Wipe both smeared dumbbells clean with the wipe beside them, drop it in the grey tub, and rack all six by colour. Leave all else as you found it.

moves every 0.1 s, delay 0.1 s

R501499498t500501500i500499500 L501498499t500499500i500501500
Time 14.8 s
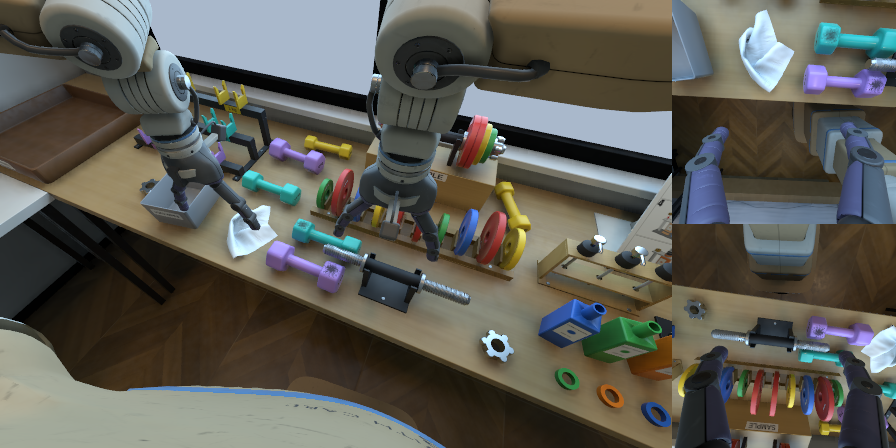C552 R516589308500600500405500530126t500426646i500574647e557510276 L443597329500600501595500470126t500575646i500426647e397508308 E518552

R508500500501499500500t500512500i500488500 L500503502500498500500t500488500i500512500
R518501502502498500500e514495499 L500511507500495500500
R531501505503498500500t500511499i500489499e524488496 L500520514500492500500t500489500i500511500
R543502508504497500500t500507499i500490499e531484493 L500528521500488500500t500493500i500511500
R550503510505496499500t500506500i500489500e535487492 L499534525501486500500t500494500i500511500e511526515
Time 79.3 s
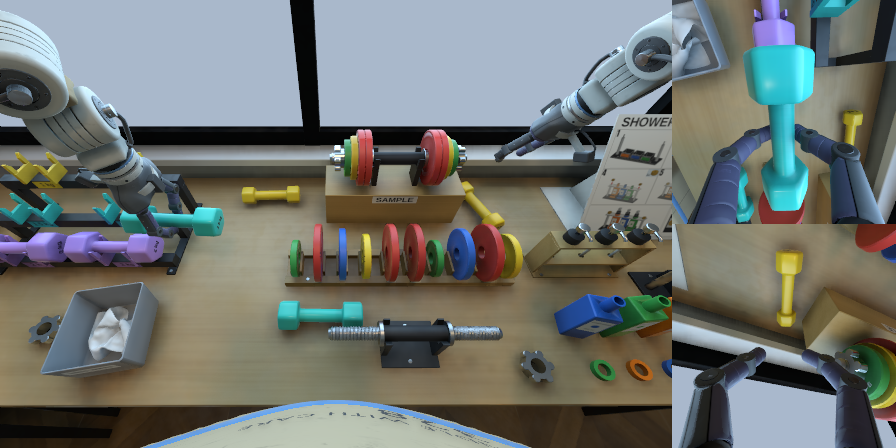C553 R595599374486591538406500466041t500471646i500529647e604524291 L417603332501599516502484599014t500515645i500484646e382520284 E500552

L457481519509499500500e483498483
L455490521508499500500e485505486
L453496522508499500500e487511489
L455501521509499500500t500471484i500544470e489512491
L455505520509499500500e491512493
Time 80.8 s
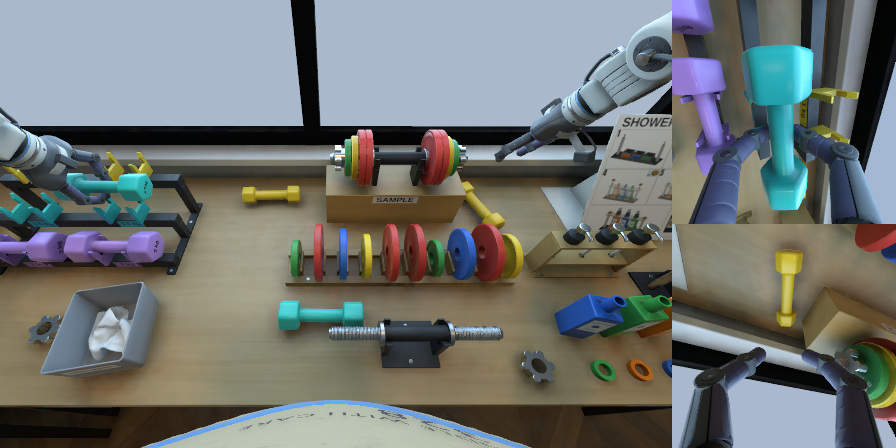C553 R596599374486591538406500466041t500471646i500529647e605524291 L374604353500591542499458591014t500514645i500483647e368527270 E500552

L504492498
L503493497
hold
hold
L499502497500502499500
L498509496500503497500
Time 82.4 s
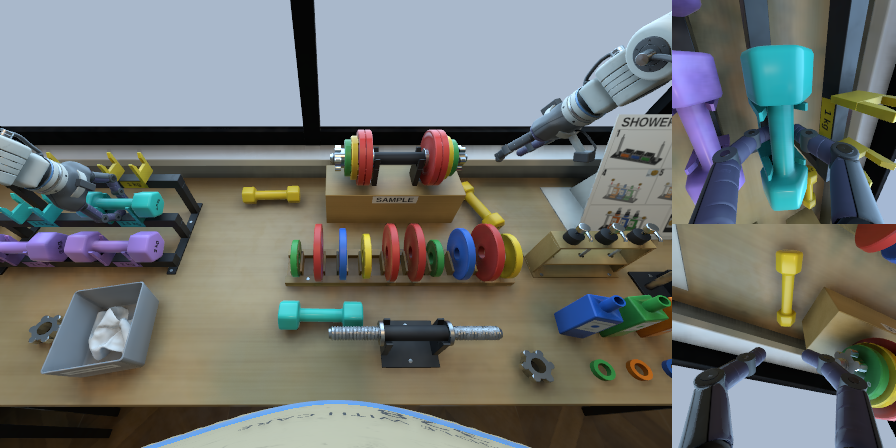C552 R595599374486591539406500466041t500471646i500529647e604524291 L374618353505590542500458591016t500515645i500483647e368534271 E500552

Lt500514500i500488499
Lt500514500i500488499
Lt500509501i500493500
hold
hold
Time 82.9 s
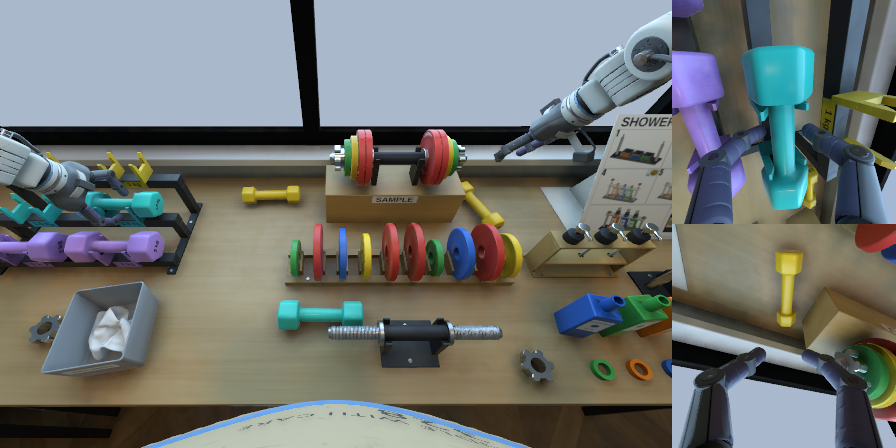C552 R595599374486591538406500466041t500471646i500529647e604524291 L374618353505591542500458591043t500530646i500470646e368534272 E500552

Li500501500
L501499498
L501498497
hold
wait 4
L499499498
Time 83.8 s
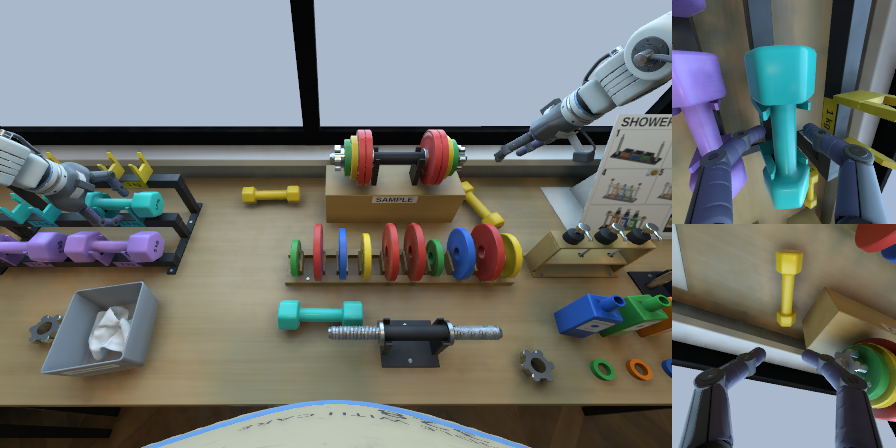C552 R595599374486591538406500466041t500471646i500529647e604524291 L374618353505591542500458591043t500530646i500471647e368534271 E500552

hold
hold
hold
R500509498 L500488495
R500521498 L500478490
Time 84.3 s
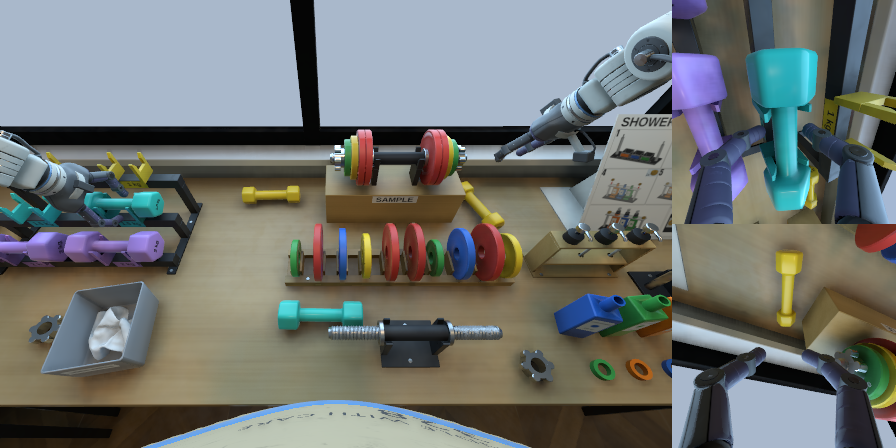C552 R595600374486591539406500466041t500471646i500529647e604524291 L373618352505591542500458591043t500530646i500471647e367534271 E500552

R500532499 L504473486
R499540499 L511472484
R499545499 L526477481499501500500
R500542499 L540485479499501499500
R500533498 L546489477498501498500e501492500
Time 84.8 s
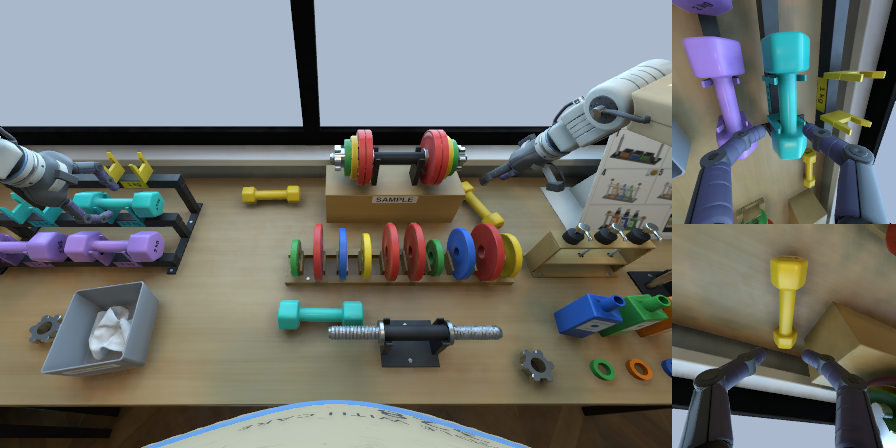C552 R595621374486591538406500465041t500471646i500529647e603536294 L381605344505591542501458591043t500530646i500471647e363529264 E500552

R500521498 L547491477498501498500e504491505
R499510498500499500500 L549491477498501498500e506493509
L548493477498501498500e508493512
R500499498 L549494477498501498500e511491516
L549496477498501498500e513491519
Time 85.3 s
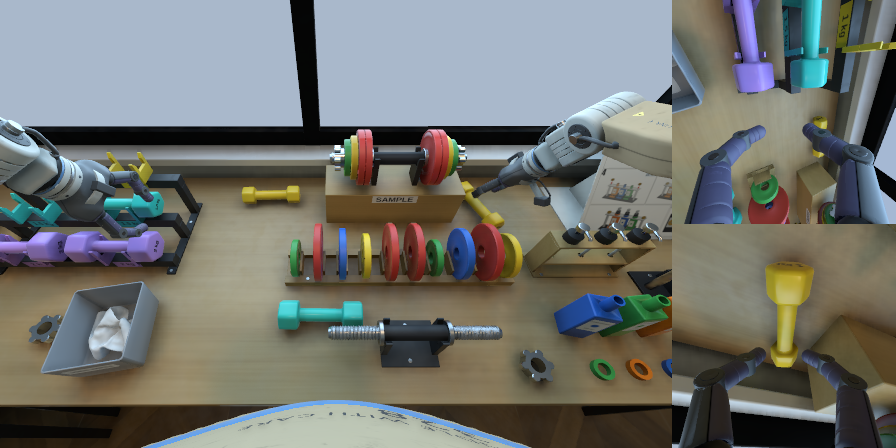C552 R595629374485591538406500465041t500471646i500529647e599543295 L407601332508591540501460592043t500530646i500471647e365525265 E500552

L549497477498501498500e516491522
L548498477499501498500e521491525
L547498477499501498500e526490527
L548499477498501498500e530490529
L548501478498501498500e536490530
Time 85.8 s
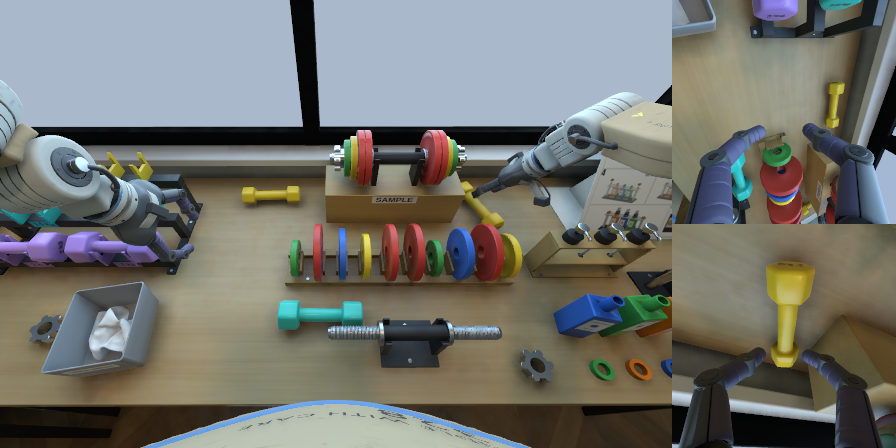C552 R595630375486591538406500465041t500471646i500529647e599544295 L433601320512592538501461592043t500530646i500471647e375520278 E500552

L547504478499501498500
L546509477499501498500
L546514477498501497500
L543518480
L541523480499501498500
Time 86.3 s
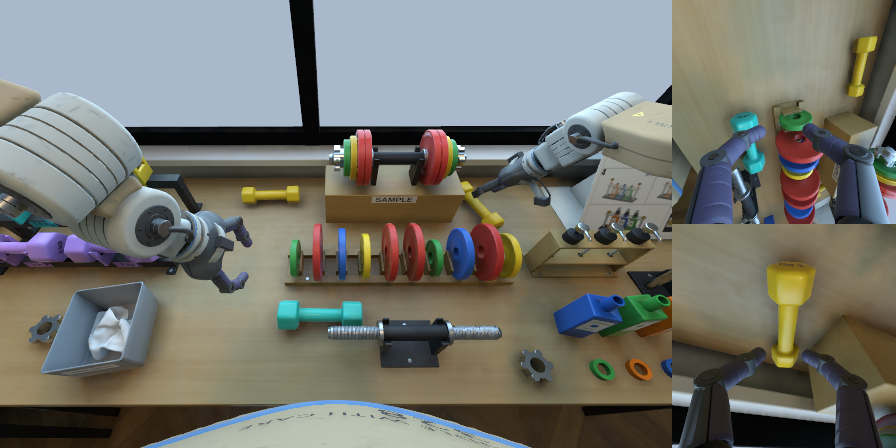C552 R594630375485591538406500465041t500471646i500529647e599544295 L459606309516592536501464593043t500530646i500471647e399518294 E500552

L540527480499501498500e551519515
L538527481499501497500e547523510
L538528480
L534526482499501498500
L528521485
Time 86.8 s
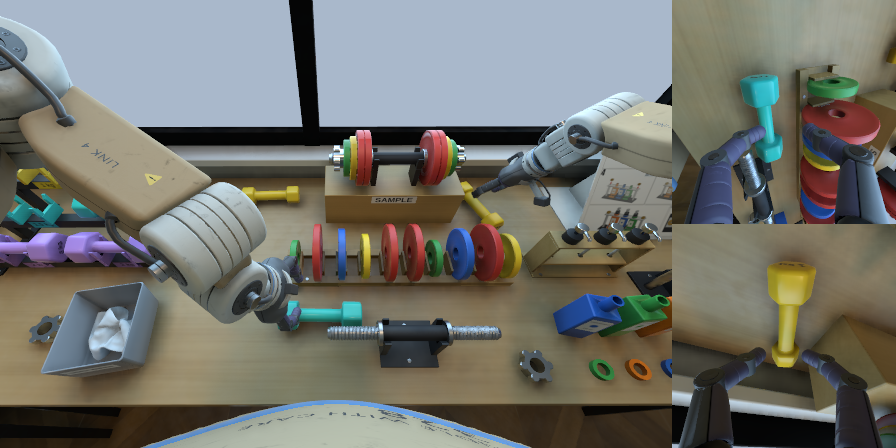C552 R594630375485591538406500465041t500471646i500529647e599544295 L481622299519592534502466594043t500530646i500471647e428529302 E500552

L518513489
L508506494500501499500
hold
L499499499500500499500
hold
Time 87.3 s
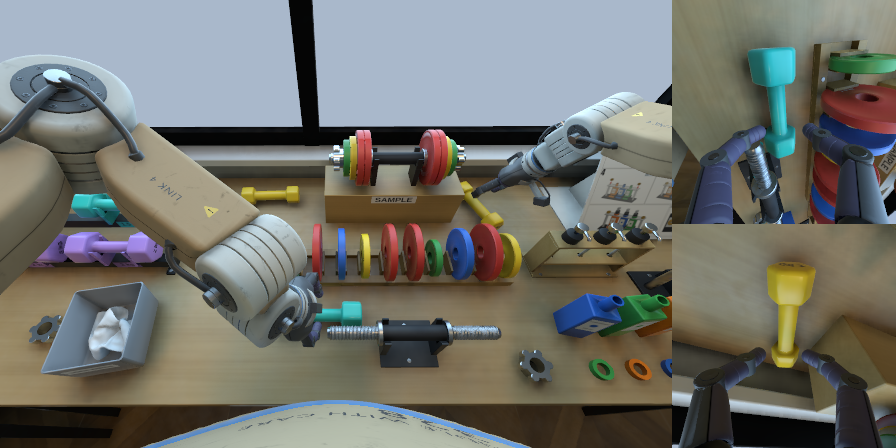C552 R594630375485591538406500465041t500471646i500529647e598544295 L488627296521592533502466594043t500530646i500471647e438536301 E500552

R499500497i500499500 L499501499t500499500
R498509496t500507499i500489498 L499511499t500492498i500511497
R497518496t500503500i500498500 L500521500t500497500i500503500
R497521497t500510498i500485496 L500524502t500490497i500515496
R498520497501501500500t500498501i500503501 L499523504501500499500t500502501i500497502
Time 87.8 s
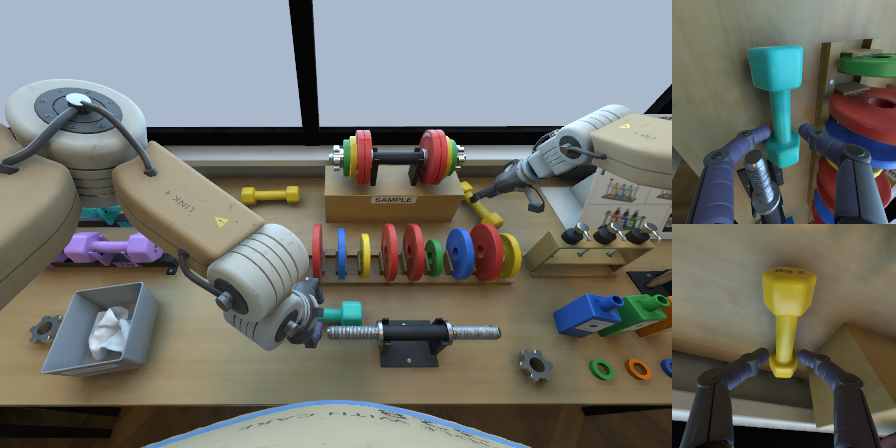C552 R594636374485591538406500465032t500475645i500523646e597547295 L488634296521592533502466594033t500525646i500476646e438541301 E500552

R498517497 L499520504i500496501
R499514497 L499515503i500493502
R499508497500500499500 L499508502
hold
hold
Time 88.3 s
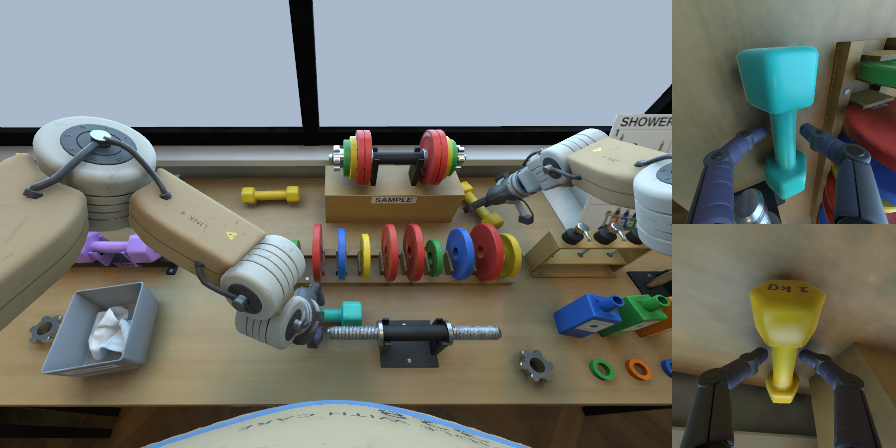C552 R593644374486591538406500465036t500473646i500525647e593555295 L488643298522592533502465594036t500527646i500474646e435549301 E500552

Rt500505500i500495500 Lt500494500i500505500
hold
Rt500505500i500495500 Lt500494500i500505500
Rt500505500i500495500 Lt500494500i500505500
Rt500505500i500495500 Lt500495500i500505500
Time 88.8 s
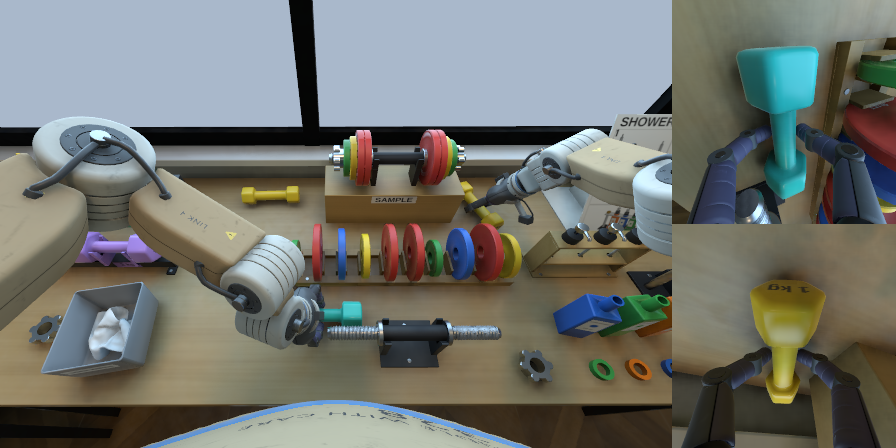C552 R594644374486591538406500465026t500478646i500521647e592555296 L488643298522592533502465594025t500520646i500479647e435550301 E500552

Rt500505500i500495500 Lt500494500i500505500
Rt500501500i500499500 Lt500500499i500502500
Rt500511495i500483493 Lt500487495i500517493
Rt500521490i500469484 Lt500475488i500533482
Rt500529485i500460475 Lt500467481i500543471
Rt500528485i500460475
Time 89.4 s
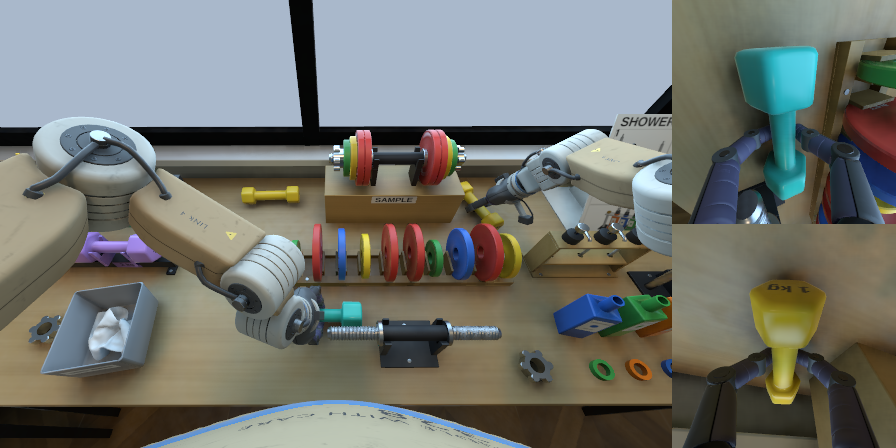C553 R593644374486591538406500465016t500484645i500516646e592555295 L488643299522592533502465594015t500515646i500484646e435550300 E500552

Rt500528484i500460474 Li500543472
Rt500528484i500459473 Lt500471483
Rt500529484i500458473
Ri500457472
Ri500457471
hold
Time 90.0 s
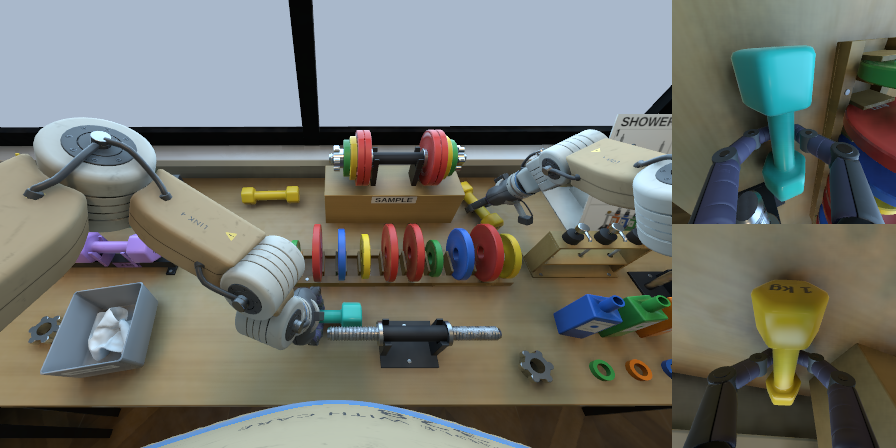C553 R593645374486591538406500465014t500485645i500516646e592555295 L488643298522592533502465594014t500514645i500484646e435550300 E500552

R499494496
R499492496
hold
hold
hold
